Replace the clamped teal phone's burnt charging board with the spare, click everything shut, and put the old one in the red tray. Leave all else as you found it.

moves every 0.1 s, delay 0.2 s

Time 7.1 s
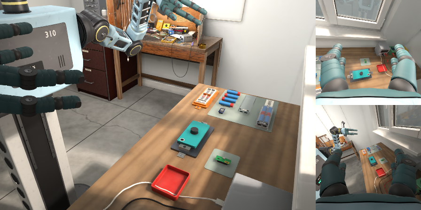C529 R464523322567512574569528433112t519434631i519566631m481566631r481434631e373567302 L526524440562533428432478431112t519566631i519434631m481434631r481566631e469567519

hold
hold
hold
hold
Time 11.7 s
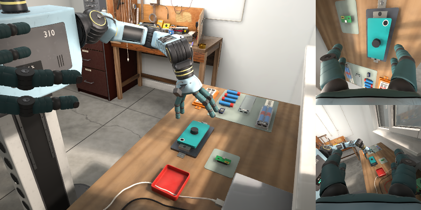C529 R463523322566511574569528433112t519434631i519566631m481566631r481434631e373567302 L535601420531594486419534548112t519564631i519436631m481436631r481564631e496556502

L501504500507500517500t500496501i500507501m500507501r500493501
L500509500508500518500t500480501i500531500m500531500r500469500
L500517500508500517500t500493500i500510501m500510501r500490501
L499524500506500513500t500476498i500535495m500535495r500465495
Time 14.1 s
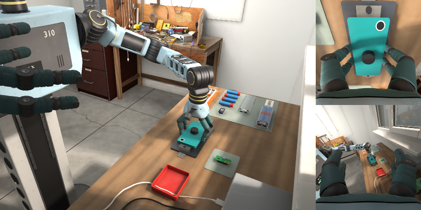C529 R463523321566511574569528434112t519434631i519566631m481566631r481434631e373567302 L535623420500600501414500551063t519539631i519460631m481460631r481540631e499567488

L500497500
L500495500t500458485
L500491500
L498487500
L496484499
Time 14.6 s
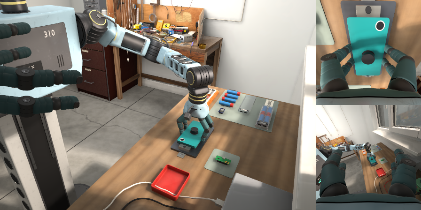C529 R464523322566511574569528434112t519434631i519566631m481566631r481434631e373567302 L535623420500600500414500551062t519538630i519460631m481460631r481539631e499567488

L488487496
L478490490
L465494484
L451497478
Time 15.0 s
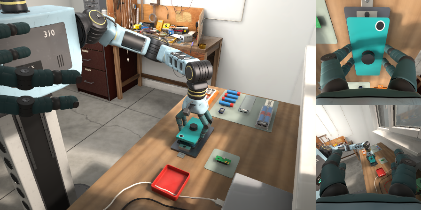C529 R463523322566511574569528433112t519434631i519566631m481566631r481434631e373567302 L533618419500600500414500551062t519538630i519460631m481460631r481539631e500566488

L442500474e500510489
L438503472
L441508474
L449513477
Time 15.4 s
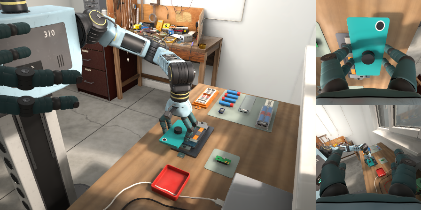C529 R463523322566511574569528434112t519434631i519566631m481566631r481434631e373567302 L514617411501600501414500551062t519538630i519460631m481460631r481539631e499569485

L461517483
L475520489
L486518495
L494514499
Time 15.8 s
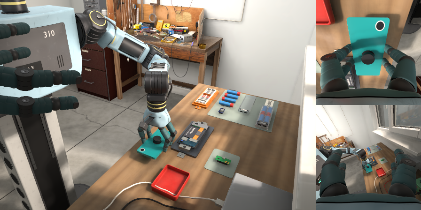C529 R463523321566511574569528434112t519434631i519566631m481566631r481434631e373567302 L499623404501600501414500551062t519538630i519460631m481460631r481539631e498575480

L498508501
hold
hold
L499500500
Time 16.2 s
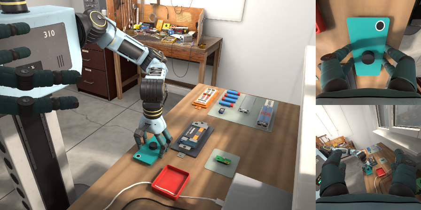C529 R463523321566511574569528434112t519434631i519566631m481566631r481434631e373567302 L498627403500600501414500551062t519538630i519460631m481460631r481539631e497576479

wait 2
Lt500462489i500559471m500559471r500443472
Lt500476498i500541491m500541491r500459491
Lt500498504i500509504m500509504r500491504
Lt500519503i500487503m500487503r500514503
Lt500525500i500478500m500478500r500522500
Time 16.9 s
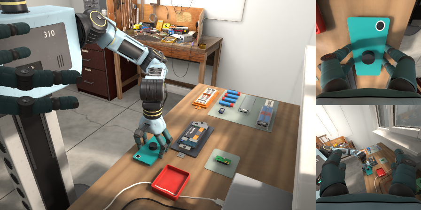C529 R463523321566511574569528434112t519434631i519566631m481566631r481434631e373567302 L498627403500600500414500551063t519539631i519460631m481460632r481539632e497577479

Lt500522497m500479498r500520498
Lt500512497i500482497m500482497r500516497
Li500484495m500488496r500513496
Li500487496m500491497r500511497
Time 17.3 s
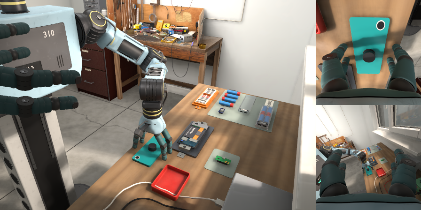C529 R463523321566511574569528434112t519434631i519566631m481566631r481434631e373567302 L498627403500600500414500551108t519564632i519440633m481440633r481560633e497577479

L499497501t500489500i500508499m500509499r500491499
L500491501i500513501m500512500
L500481501t500489499i500514501m500513500
L501471501499500499500t500490500i500512500m500511500r500489500
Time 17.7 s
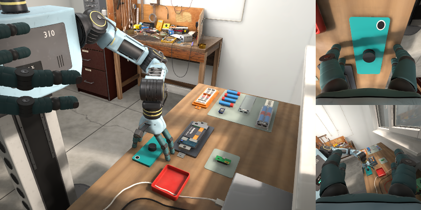C529 R463523321566511574569528434112t519434631i519566631m481566631r481434631e373567302 L498626403500600501414500551108t519560632i519436631m481437631r481563631e497577479

L504468502498500498500t500489499i500511500m500512500r500489500
L508472504497500495500t500488493i500511498m500512495r500488497
L515482506494500492500t500488487i500511491m500512489r500489491
L521491508492500488500t500484483i500513486m500517483r500486485
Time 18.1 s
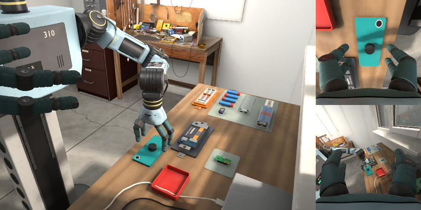C529 R463523321566511574569528434112t519434631i519566631m481566631r481434631e373567302 L499617403502600499414502551079t519546631i519451631m481452631r481549631e498574479

L526497510490500486500t500487486i500516483m500515484r500485483
L529499511490500485500t500490490i500513486m500512488r500487486
L531500511491500487500t500492494i500510490m500508492r500491490
L532499511493500490500t500496497i500509493m500508495r500492494
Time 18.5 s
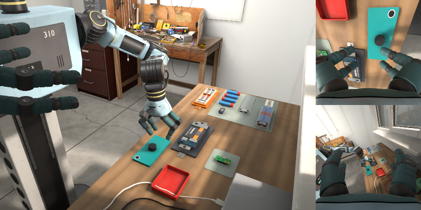C529 R463523321566511574569528434112t519434631i519566631m481566631r481434631e373567302 L507614406515598489415519550045t519528613i519467617m481470615r481532617e498571486

L532500511497500495500t500497499i500507497m500502498r500496498
L532500510501500501500t500497500i500503499m500503499r500497499
L533500509505500507500t500499499i500501499r500499499
L534499509509500512500t500496498i500506497m500508497r500493497
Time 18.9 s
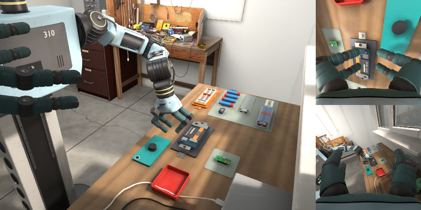C529 R463523322566511574569528434112t519434631i519566631m481566631r481434631e373567302 L518614409525595483418530548029t519523609i519477609m481477609r481524610e496566494

L532500509510500514500t500499499i500501499m500501499r500499499
L529501508510500515500t500496498i500506497m500506497r500494497
L523507506509500513500t500501501i500499501m500498501r500501501
L517514505507500509500
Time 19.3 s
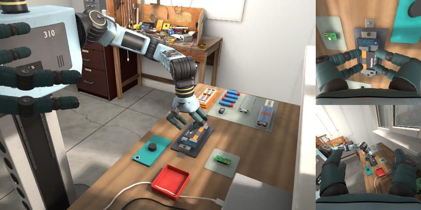C529 R463523321566511574569528433112t519434631i519566631m481566631r481434631e373567302 L531614412509599494414511550023t519520608i519481608m481481608r481520608e500566488

L510519503504500505500r500502502
L505518502502500502500
L501513502
L500507501
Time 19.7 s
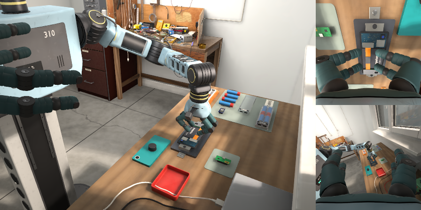C529 R463523321566511574569528433112t519434631i519566631m481566631r481434631e373567302 L535620413500600500414500551025t519521609i519480609m481480609r481520609e501568482

hold
L499501500
hold
hold
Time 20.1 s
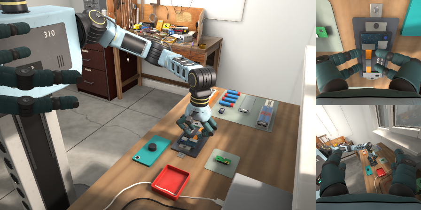C529 R463523321566511574569528433112t519434631i519566631m481566631r481434631e373567302 L536622413500600500414500551025t519521609i519480609m481479609r481521609e501568482

hold
L500501501
L500504501
L499507501
L499509501
L499509501
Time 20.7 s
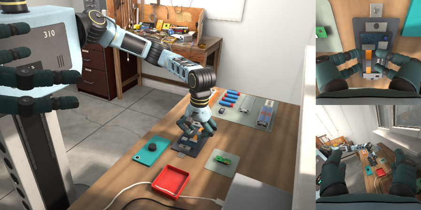C529 R463523321566511574569528433112t519434631i519566631m481566631r481434631e373567302 L536623414500600500414500551025t519521609i519480609m481479609r481521609e501569482

L499507501
L499504501
hold
hold
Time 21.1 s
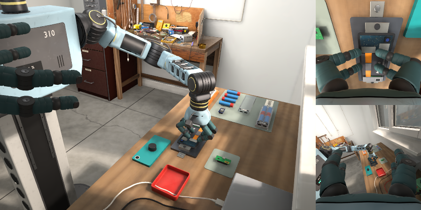C529 R463523321566511574569528433112t519434631i519566631m481566631r481434631e373567302 L536626414500600500414500551025t519521609i519480609m481479609r481521609e500569482

hold
Lt500495500i500505500m500505500r500495500
hold
Lt500495500m500505500r500495500
Lt500495500i500505500m500505500r500495500
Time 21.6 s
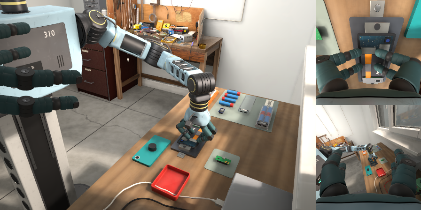C529 R463523321566511574569528433112t519434631i519566631m481566631r481434631e373567302 L535626414500600500414500551019t519517609i519482609m481482609r481518609e500570482

Lt500497500i500502500m500505500r500495500
Lt500494496i500510494m500508494r500491494
Lt500488490i500519484m500515486r500484486
Lt500484485i500524476m500519480r500481480
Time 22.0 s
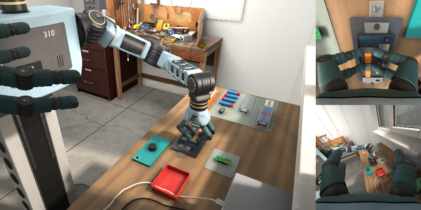C529 R463523322566511574569528433112t519434631i519566631m481566631r481434631e373567302 L535626414500600500414500551017t519516610i519483610m481487609r481513609e500570482

Li500523478m500513488r500487488
Lt500483486i500524478m500511493r500489492
L500499500
L500491500e503494500
L500482501i500524479r500490492
L499479501t500484487i500523480m500510492
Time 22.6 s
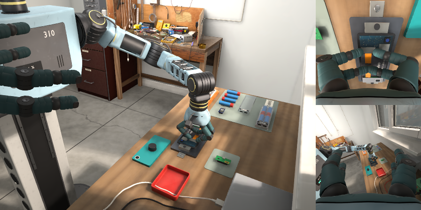C529 R463523321566511574569528434112t519434631i519566631m481566631r481434631e373567302 L535626414500600500414500551016t519516609i519483609m481495603r481505603e501569482

L495485503t500485488m500509493r500491492
L487492508t500487491i500523480m500508494r500492493
L476496515t500488492i500523479
L461501525t500489493m500507494r500493494
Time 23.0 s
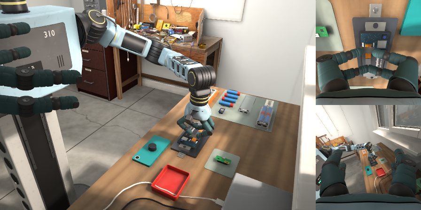C529 R463523321566511574569528434112t519434631i519566631m481566631r481434631e373567302 L535621414500600500414500551016t519514608i519482611m481495603r481505604e501567483

L449505532i500522480
L447512533t500489494m500507495
L453518529
L468524520r500493495
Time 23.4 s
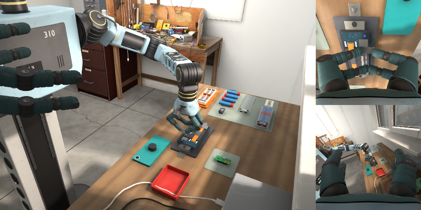C529 R463523321566511574569528434112t519434631i519566631m481566631r481434631e373567302 L524620421501600500414501551016t519514608i519482611m481495604r481505604e498565493

L481525512
L491520506t500489493i500520482m500506496r500494496
L496514502i500519483m500505496
L498507501t500489493i500519484r500495496
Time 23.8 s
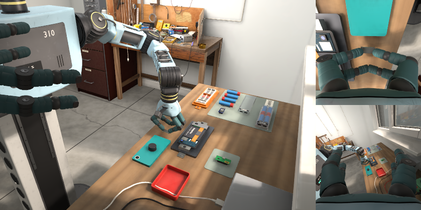C529 R463523322566511574569528434112t519434631i519566631m481566631r481434631e374567302 L511629429501600500414500551016t519515610i519483611m481495604r481505604e493562503

Li500518484m500505496
Li500518485
Lt500489493m500504497
Lr500496496
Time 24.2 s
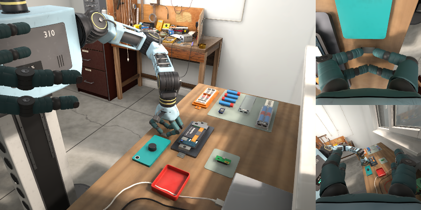C529 R463523322566511574569528433112t519434631i519566631m481566631r481434631e373567302 L511631429500600500414500551016t519516610i519483610m481495604r481505604e493563502

Lt500492495i500514490m500503498r500497497
Lt500497498i500505497m500501499r500499499
Lt500501500i500499500m500499500r500501500
Lt500504500i500496500m500497500r500503500
Lt500506500i500494500m500495500r500505500
Lt500506499i500493499m500489502r500511502
Lt500502499i500498499m500489503r500511503
Li500501499m500491503r500509503
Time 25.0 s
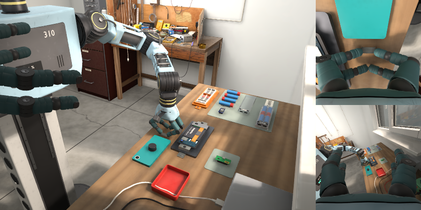C529 R463523321566511574569528433112t519434631i519566631m481566631r481434631e373567302 L511631429500600500414500551022t519519610i519481610m481492604r481509605e493563502

Lt500499500m500495503r500505503
L500494501t500499500
L500488501
L500478501499501500500m500499501
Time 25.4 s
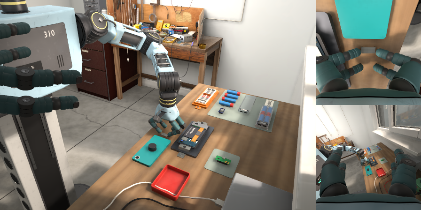C529 R463523322566511574569528433112t519434631i519566631m481566631r481434631e373567302 L511631429500600500414500551026t519521609i519479609m481481608r481519608e493563503

L501473500500504500500r500501500
L507476501500511500500
L513483502500519499500
L521491503500529499500
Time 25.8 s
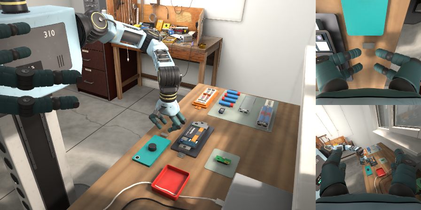C529 R463523322566511574569528434112t519434631i519566631m481566631r481434631e373567302 L511625429500600500415500552025t519521609i519479609m481480609r481520609e493561503

L526496504500538498500
L530499504500543498500
L531500505500546498500
L532500505501547499500
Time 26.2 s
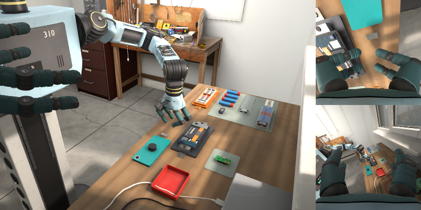C529 R463523321566511574569528433112t519434631i519566631m481566631r481434631e373567302 L518621430501600500434501575025t519521609i519479609m481480609r481521609e494559503

L532499505501547500500
L532499504502547500500
L531500504501546501500
L529500504501543501500
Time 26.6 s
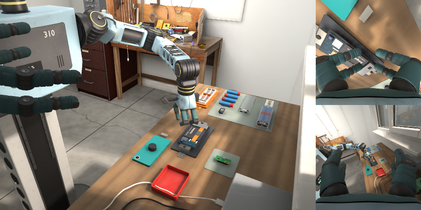C529 R463523322566511574569528433112t519434631i519566631m481566631r481434631e373567302 L530621432502600499491501600025t519521609i519479609m481480609r481521609e496559500

L525501504501537501500
L519501503501528500500
L512501502500519500500
L506501501500510500500
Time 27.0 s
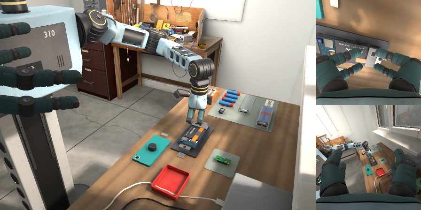C529 R463523322566511574569528433112t519434631i519566631m481566631r481434631e373567302 L539621433500600500535501594025t519521609i519479609m481480609r481521609e498560497

L502501501
L500501501500501499500
hold
L499500500
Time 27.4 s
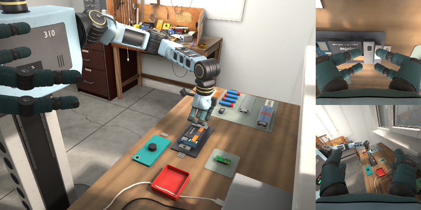C529 R463523322566511574569528433112t519434631i519566631m481566631r481434631e373567302 L543622433499600500550501586025t519521609i519479609m481480609r481521609e499561495

hold
hold
L499501501t500499499i500502499m500502499r500498499
L499503501t500495497i500507496m500507496r500493496
L498507501t500498499i500503499m500503499r500497499
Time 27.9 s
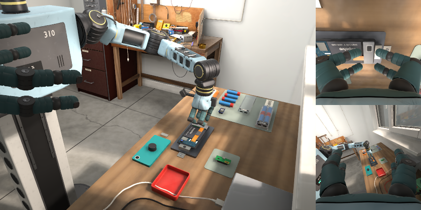C529 R463523322566511574569528433112t519434631i519566631m481566631r481434631e373567302 L543622433500600500551500586025t519521609i519479609m481480609r481521609e498561495

L498509500t500495498i500507496m500507496r500493496
L499509500t500502502i500498502m500497502r500502502
L499506500t500502502i500497502
L499503501r500504503
